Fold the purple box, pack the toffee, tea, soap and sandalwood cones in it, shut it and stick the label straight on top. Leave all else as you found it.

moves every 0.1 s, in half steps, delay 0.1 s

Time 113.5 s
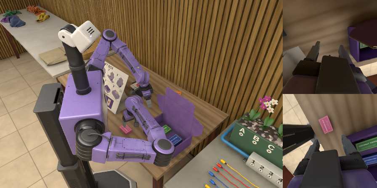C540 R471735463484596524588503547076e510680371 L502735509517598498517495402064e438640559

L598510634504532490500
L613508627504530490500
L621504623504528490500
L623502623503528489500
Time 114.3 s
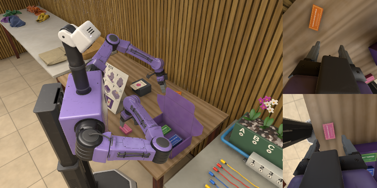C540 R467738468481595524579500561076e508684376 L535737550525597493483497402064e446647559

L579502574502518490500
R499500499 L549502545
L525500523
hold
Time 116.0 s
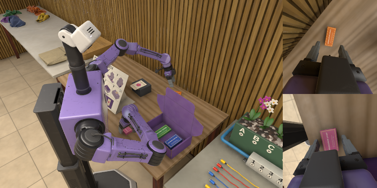C540 R463759472481595524579500562076e503696381 L550738564529595491471500404064e458653554

R500502500500500500469
hold
hold
hold
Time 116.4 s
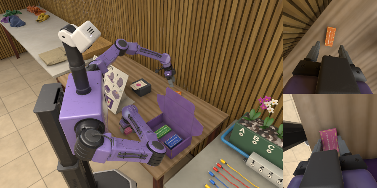C540 R462760472481595524579500562049e503696381 L550738564529595491471500404064e458653554

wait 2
R501472499500502500500
R507442499500506500500e516472496
R531410489500522500500e526452481
R561394480500542500500e532436461
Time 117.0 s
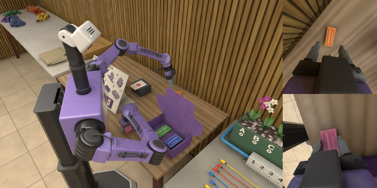C540 R463754472481595525580500560049e504694381 L550738564529595491471500404064e458653554

R594392468500562500500e532428441
R617400460500578500500e528426428
R634416455500588500500e521432418
R645432449500592500500e513440418
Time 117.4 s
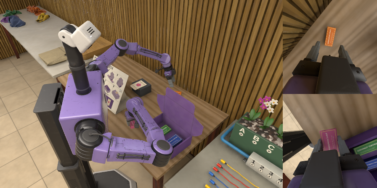C540 R481736466493595530597500524049e509681369 L550738564529595491471500404064e458653554

R654452446500594500500e506450422
R660472441500594500500e499464429
R662490438500592500500e496472438
R661504434500592500500e493484446
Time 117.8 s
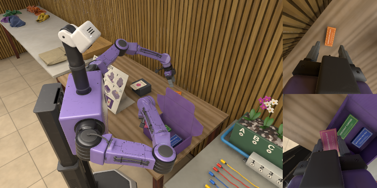C540 R505731457508595530596500472049e510675357 L550738564529595491471500404064e458653554

R658514434499590499500e494488459
R647518436499586499500e495492472
R626518446499574499500e496496482
R597516457500558500500
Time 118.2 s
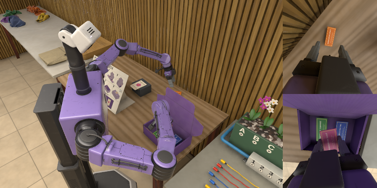C540 R527733448520595523576500435049e509673352 L550738564529595491471500404064e458653554

R560510473501536499500
hold
hold
hold
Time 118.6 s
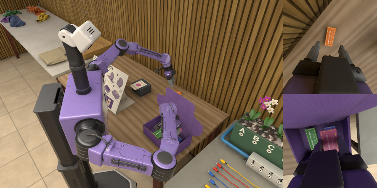C540 R537734444525595519561500421049e508673351 L551738564529595491471500404064e458653554

hold
R500526500
R501552499
R500582497500502500500e494542508
R501592499500502500500e493548510
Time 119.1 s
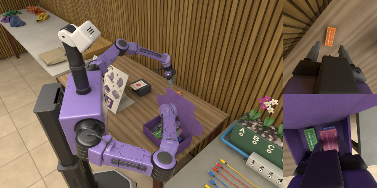C540 R537739444525595519561500421049e508676352 L550738564529595491471500404064e458653554

R499586499e491546508
R499570499500500500514e493536510
R497544500
R500524500
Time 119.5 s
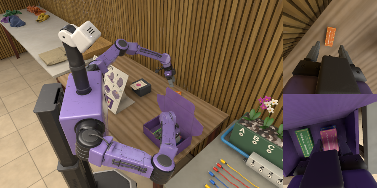C540 R537752444525595519560500420063e507682353 L551738564529595491471500404064e458653554

hold
hold
hold
hold
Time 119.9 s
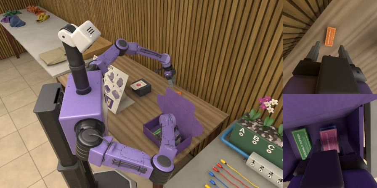C540 R537754444525595519560500420063e507683353 L550738564529595491471500404064e458653554

L511526495500502500500
L523554492
L533586488
L533600488501502499500
R500500500 L526598489
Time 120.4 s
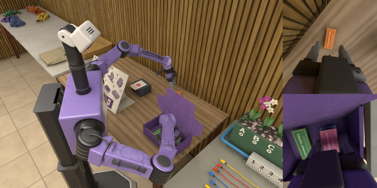C540 R537754444525595519560500420063e507683353 L553744563529595490471499404064e463656552

L516582493501502499500
L507554496
hold
hold
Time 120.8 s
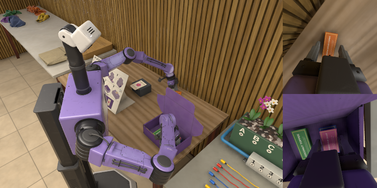C540 R537754444525595519560500420063e507683353 L557759562529595490469500405064e470666547

L500504500500500500469
hold
hold
hold
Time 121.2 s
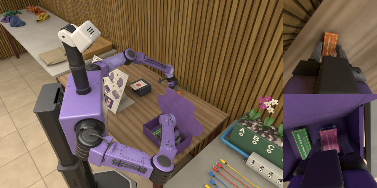C540 R537754444525595519560500420063e507683353 L557760562529595490469500405039e470666547

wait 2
Le491510505
hold
Le483524511
hold
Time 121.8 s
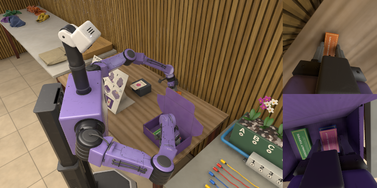C540 R537754444525595519560500420063e507683353 L557760562529595491469500405039e469667547

Le480530511
hold
hold
hold
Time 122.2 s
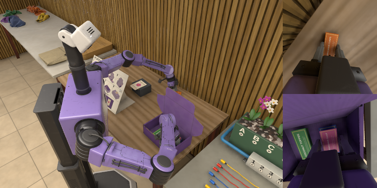C540 R537754444525595519560500420063e507683353 L557760561529595490469500405039e467671549

hold
hold
R500470500 L500470500
R500438497 L499440496500498500500
